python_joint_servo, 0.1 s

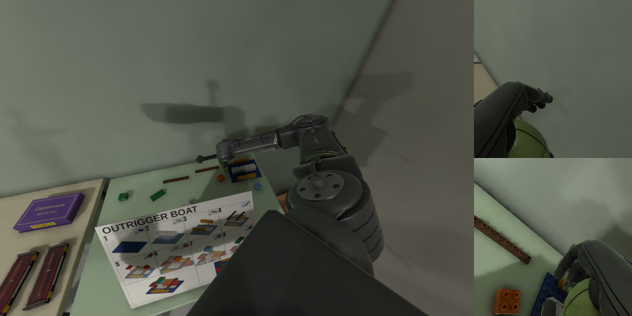R joints 53 67 -81 98 30 -64 85, 472 -436 75, -6 -8 -99, 82 -58 0, 18, tips 17 23 106, 17 70 108, 6 44 74, -10 40 66, -21 39 59. L joints 60 27 -10 108 47 -86 86, 575 163 556, 41 -84 -37, -89 -45 4, 96, tips 15 12 123, 21 -106 124, 4 -106 125, -13 -107 122, -28 -104 102. Torso joints 460. Base. Head -50 46. Camera 75 -63 690, 45 -53 -72, -76 -64 0
right.servo_j([0.923, 1.165, -1.422, 1.706, 0.527, -1.116, 1.479])
right.gripper.move(0.018)
right.move_thumb(0.017, 0.023, 0.106)
right.move_index(0.017, 0.070, 0.108)
right.move_middle(0.006, 0.044, 0.074)
right.move_ring(-0.010, 0.040, 0.066)
right.move_little(-0.021, 0.039, 0.059)
left.servo_j([1.052, 0.476, -0.172, 1.893, 0.823, -1.497, 1.510])
left.gripper.move(0.096)
left.move_thumb(0.015, 0.012, 0.123)
left.move_index(0.021, -0.106, 0.124)
left.move_middle(0.004, -0.106, 0.125)
left.move_ring(-0.013, -0.107, 0.122)
left.move_little(-0.028, -0.104, 0.102)
torso.move(0.460)
base.move(0.000, 0.000, 0.000)
head.move(-0.870, 0.801)

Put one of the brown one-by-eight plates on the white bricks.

right.servo_j([0.931, 1.107, -1.408, 1.644, 0.530, -1.106, 1.467])
right.gripper.move(0.015)
right.move_thumb(0.017, 0.026, 0.106)
right.move_index(0.017, 0.067, 0.108)
right.move_middle(0.006, 0.043, 0.074)
right.move_ring(-0.011, 0.040, 0.066)
right.move_little(-0.021, 0.039, 0.060)
left.servo_j([1.052, 0.477, -0.172, 1.894, 0.823, -1.497, 1.510])
